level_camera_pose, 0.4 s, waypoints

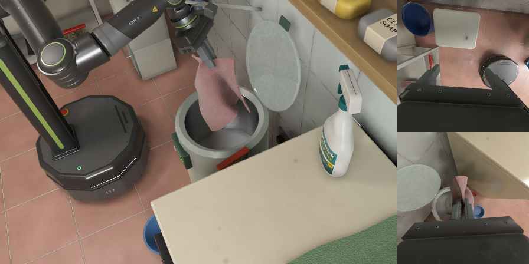R -56 700 747, 37 91 -18, -42 -1 -91, 7. L -595 779 1791, 0 100 0, 39 0 -92, 110. Camera 1696, -10 80 59, 99 13 0
R486675437537591482458499409007 L351695698500600500539500408110

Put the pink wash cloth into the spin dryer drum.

R484681465536593490472500404008
